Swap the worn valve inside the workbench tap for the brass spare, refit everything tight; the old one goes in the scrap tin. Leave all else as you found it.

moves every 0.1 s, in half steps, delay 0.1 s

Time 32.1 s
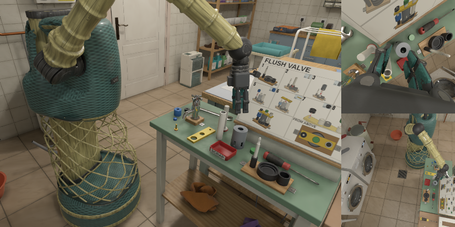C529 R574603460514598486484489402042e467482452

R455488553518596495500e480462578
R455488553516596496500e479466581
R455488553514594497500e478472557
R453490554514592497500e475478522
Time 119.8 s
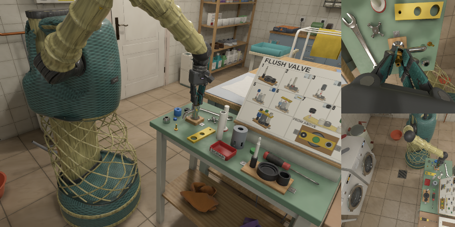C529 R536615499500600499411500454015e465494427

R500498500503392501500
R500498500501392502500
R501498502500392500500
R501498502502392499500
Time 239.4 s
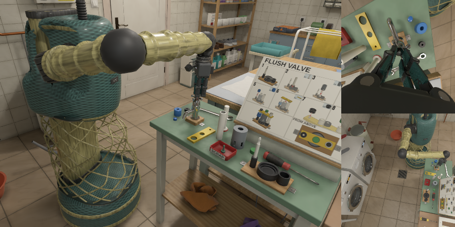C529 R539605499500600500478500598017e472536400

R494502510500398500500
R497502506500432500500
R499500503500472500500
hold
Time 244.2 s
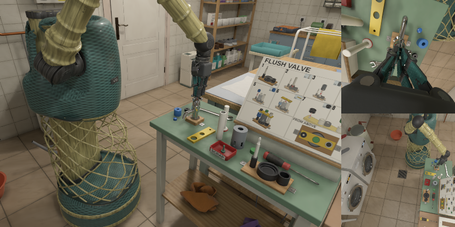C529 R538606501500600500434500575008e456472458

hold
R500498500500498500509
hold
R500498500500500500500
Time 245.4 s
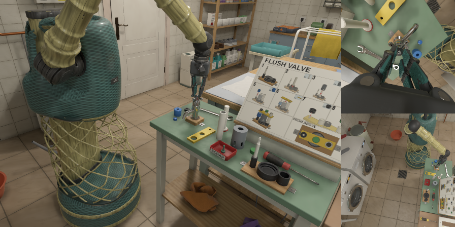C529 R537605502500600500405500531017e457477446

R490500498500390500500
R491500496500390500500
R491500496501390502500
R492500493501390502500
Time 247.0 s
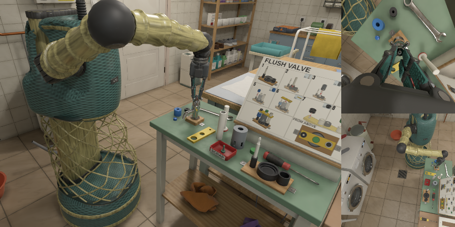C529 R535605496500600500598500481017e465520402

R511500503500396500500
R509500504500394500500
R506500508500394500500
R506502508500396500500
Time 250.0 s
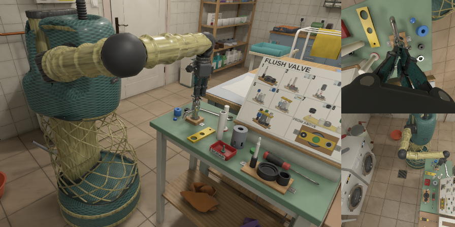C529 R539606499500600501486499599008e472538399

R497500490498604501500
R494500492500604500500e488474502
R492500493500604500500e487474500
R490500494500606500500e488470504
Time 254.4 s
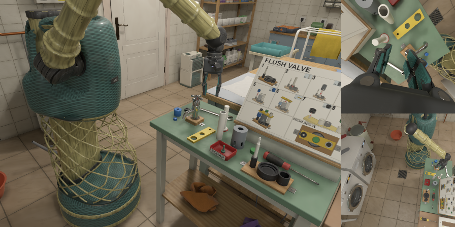C529 R551598486504600496401504516042e458482436

R552508444487400500500
R549510447487400500500
R547510448485402501500
R545508447484402504500
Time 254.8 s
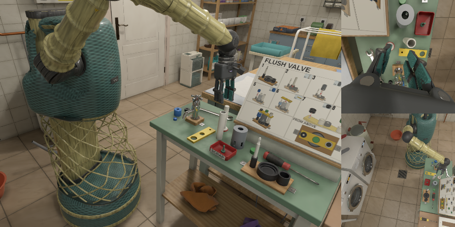C529 R563599473508599492417502444042e463495422

R546508449484402504500
R544508450482402505500
R544508450480402506500
R543508453480404508500
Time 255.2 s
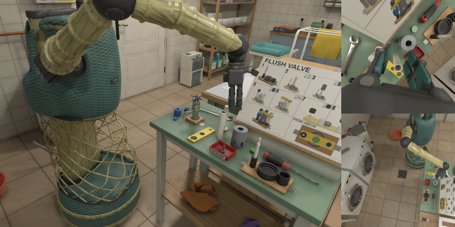C529 R573601462512598487477490403042e466506414

R543508453480406508500
R543508453480408508500
R542508451479408511500
R542510451477408512500
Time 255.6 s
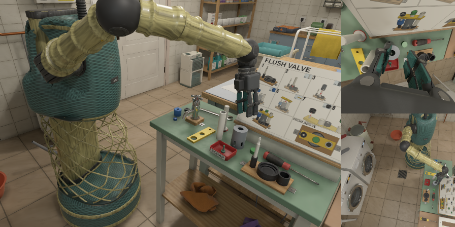C529 R581603452516597484539478410042e469515410

R545512452475408513500
R546514449475408513500
R547518448473408514500
R547526446473410514500
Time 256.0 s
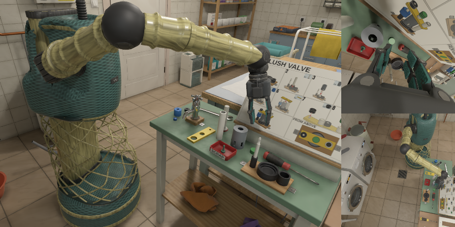C529 R591605442520596479588473460042e472523408

R548534446472410515500
R546548449473412517500
R540564456473418517500
R528566467475434513500
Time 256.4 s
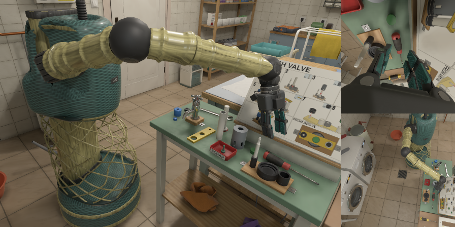C529 R602613428524594475592486537042e477532407

R514558484482452509500
R505536497491472505500
R501514502496490500500
R499502503
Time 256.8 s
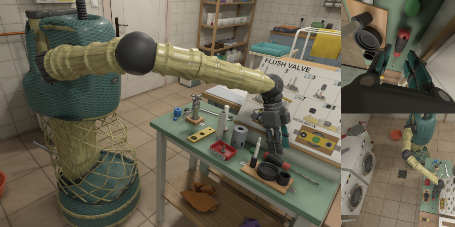C529 R607625423527592473572500570042e480540407

hold
hold
R501514502
R499538503
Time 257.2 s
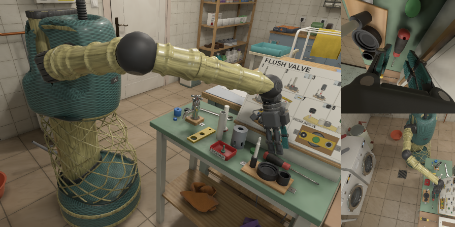C529 R607625424528592472572500570042e480539408

R499550503500502500500
R501548502
R501534502
R498526501
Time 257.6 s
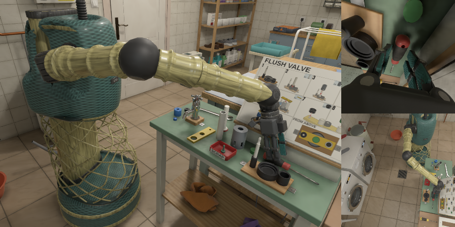C529 R607634424527592472572500569042e481544408

R498516501
hold
hold
R500498500
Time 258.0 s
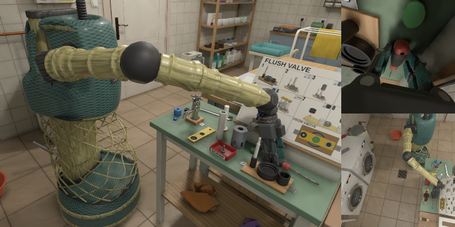C529 R607638424527592472572500569042e482546408

hold
hold
R500498500500500500460
R500498500500500500460
R500500500500500500461
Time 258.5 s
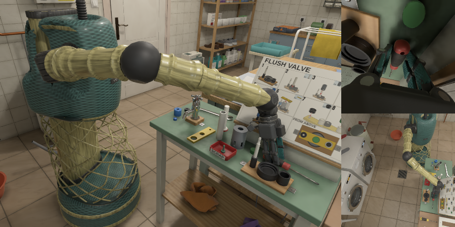C529 R607638424527592472572500569033e482546408

hold
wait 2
R500476500
R499448503502502499500
R498414510507510492500
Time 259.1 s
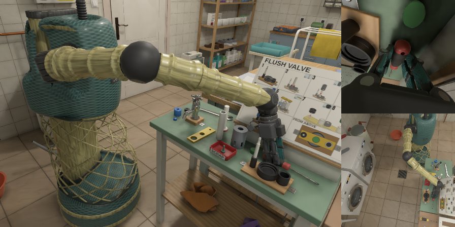C529 R607637424527592472572500569032e482545408

R498396522513518486500
R489388535519524481500
R476394549525528478500
R463404564530532475500
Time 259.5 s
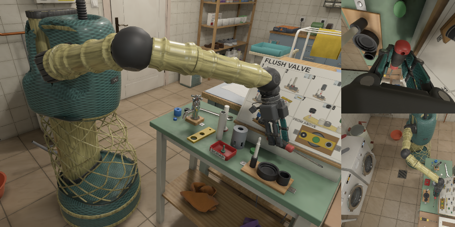C529 R606616428533591477579487559032e476534405

R456416575534536475500
R449430583537540476500
R443440586542540476500
R441446585546540476500
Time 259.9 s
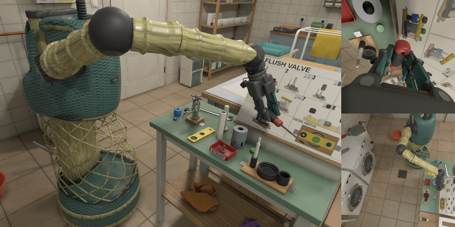C529 R596598444545588488587460530032e464523399

R437448582551542476500
R435448579553542477500
R435444574554540479500
R432446569558538481500
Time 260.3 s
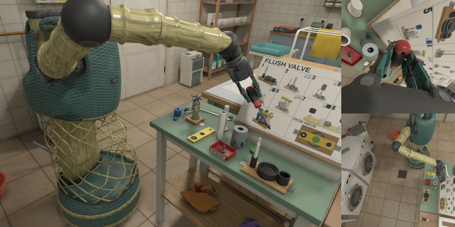C529 R583586461559581502580442485032e452517392

R429448564559536483500
R425450559558534486500
R423452556559532487500
R422456554558528490500
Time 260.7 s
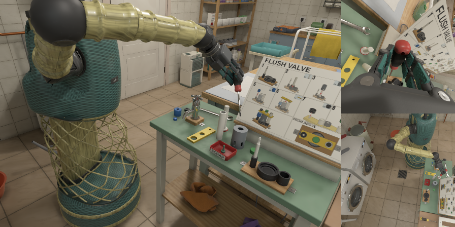C529 R567574475571568516562449441032e439516385

R419460553554524492500
R418466554553522493500e465542464
R419472556548518493500e474546468
R424482553540514495500e485540476
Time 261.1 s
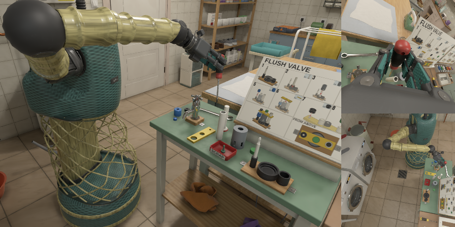C529 R550565486580555526545476414032e430522377

R431492549532510497500
R448506538524508499500
R466516526515504499500
R487514514508500498500
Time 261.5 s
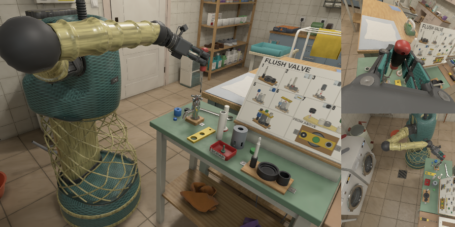C529 R535563496584545531536497407032e428529373

hold
R499500503
hold
R498502501
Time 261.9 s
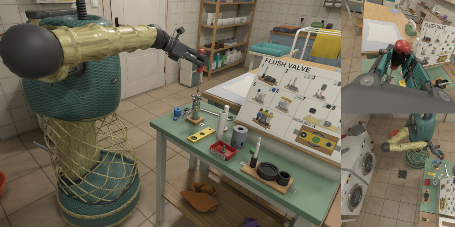C529 R533565497584543533536500407032e429531373

R500508500
R498514501
R499516503
R499514503
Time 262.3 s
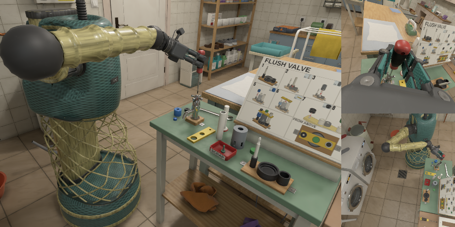C529 R533566497584543533536500407032e429532372

R500510500
R500506500
R501506502
hold
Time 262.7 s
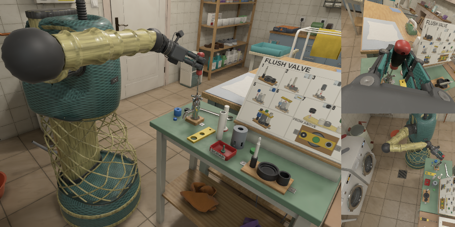C529 R533568497584543532536500407032e430534372

hold
R502508504501516502500
R502508504501532502500
R502508508499540503500
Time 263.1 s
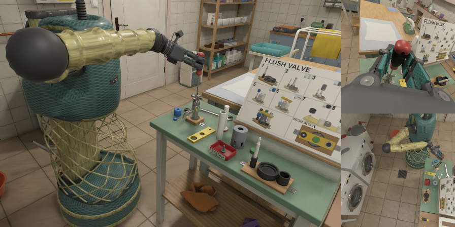C529 R532568498587543526529500404032e432533373

R501510506501540502500
R502510504501540502500
R502510504502540504500
R504510507502540504500
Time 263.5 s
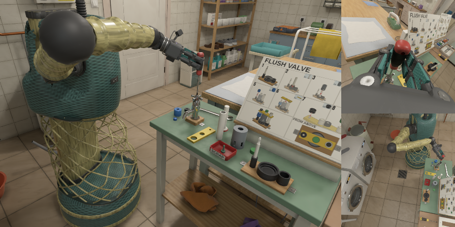C529 R532568498590543500500500400032e445526383

R504510507501540502500e572472569
R504510507501540502500e570478570
R505510504504540503500e564480571
R505510504504540503500e554468573
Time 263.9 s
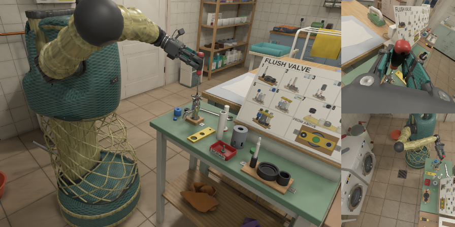C529 R532568500586543474471500404032e459518398

R503510505501540502500e538440586
R503510505501540502500e521418597
R505508504501540502500e510412601
R505508504503540501500e506418603
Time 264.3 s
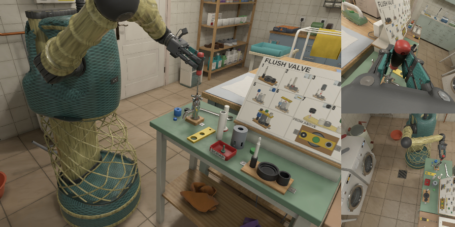C529 R533569501575543450445500417032e467505416

R504508503503540501500e502424603
R504508503503540501500e496428606
R504508503503540501500e493434607
R504510503503540501500e492442610
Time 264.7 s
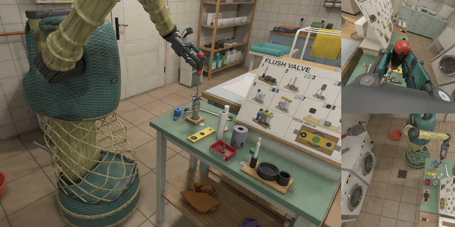C529 R534569501558543431423500436032e466488438

R505510502503540501500e489450609
R505510502503540501500e488458610
R505510502502540499500e488464610
R505508502502540499500e495478599
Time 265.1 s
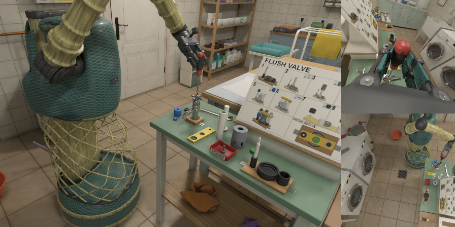C529 R534569502536544417408499460032e463476462

R507508501502538499500e500490583
R504508500502524499500e502496551
hold
hold
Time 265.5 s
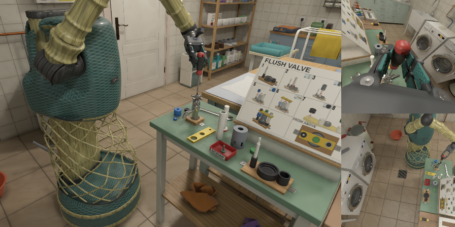C529 R535569502518543412402499480032e462473479

hold
R503494496
R504482495503500501500
R519468481501496511500
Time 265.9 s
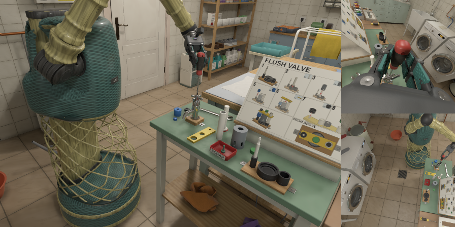C529 R535569502518544412402499480032e462473479

R536462465500486522500
R563490444502474542500
R586514426502464555500
R593532422502456564500
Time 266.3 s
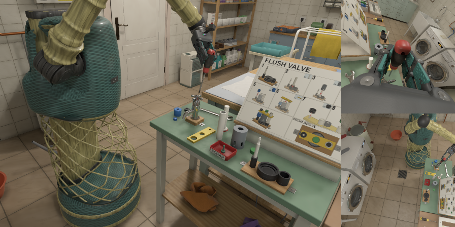C529 R546564493518550415409477467032e462473470

R590542431502450569500
R582550441501444572500
R575556450501440572500
R565560457502436569500
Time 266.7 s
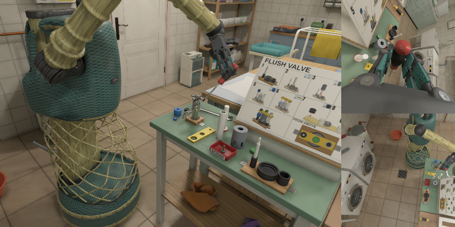C529 R565574479519561423450438439032e470485454

R556560464501432567500
R546558472500430565500
R539556475501430563500
R530554475501428558500
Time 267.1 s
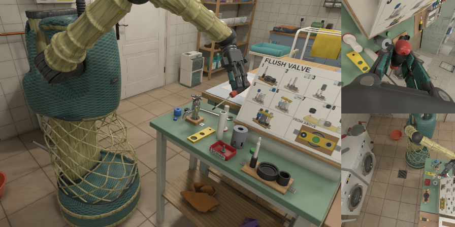C529 R576586471521571433519430431032e476496443

R522550473500424556500
R515546472498422553500
R510542468497422551500
R507536462497422547500
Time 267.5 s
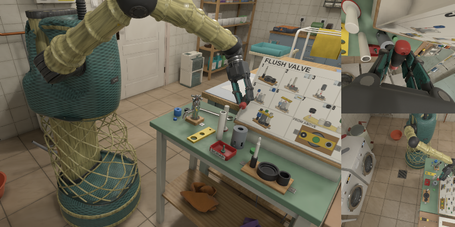C529 R581597465524580445577450460032e477505432

R506532456498422544500
R509528448498422539500
R512526440496422536500
R519524432496424531500
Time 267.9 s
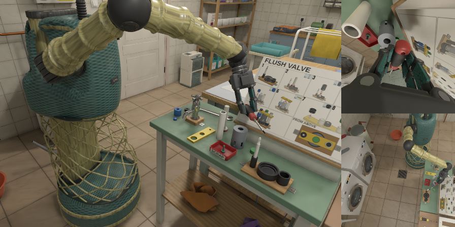C529 R583604454526587459597478514032e474512419

R527524427496426527500
R539528423496434522500
R555538419495448516500
R567552425497466511500
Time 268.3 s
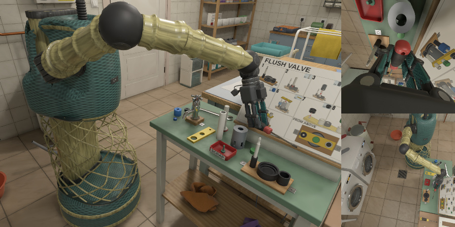C529 R591609438527591470579497561032e470522407

R572572435497484504500
R564584449
R541588470
R522578486
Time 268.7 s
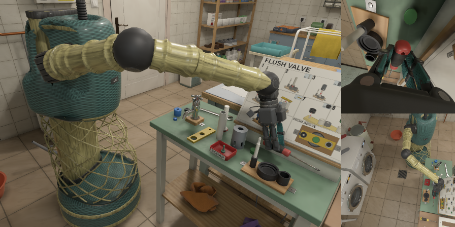C529 R605626425527592472572500570032e478537407

R509554500
R502534504
R500522504
R499516503
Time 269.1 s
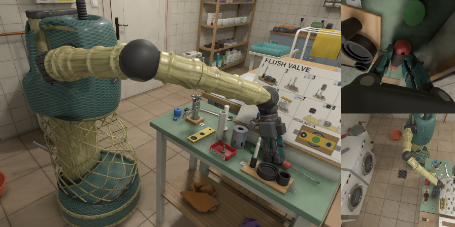C529 R606637424528592472572500570032e481544408

R500508500
hold
hold
R500502500500500500510
hold
